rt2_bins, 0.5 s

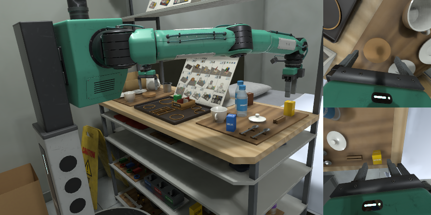R 789 -485 115, -1 0 -100, 100 9 -1, 58. L 589 361 71, 0 0 -100, -45 89 0, 110. Base. Camera -306 -942 427, 58 76 -30, 78 -63 -8

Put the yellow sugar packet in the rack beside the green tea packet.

0 129 125 123 128 127 125 120 128 128 128 128 128 128 0 128 128 128
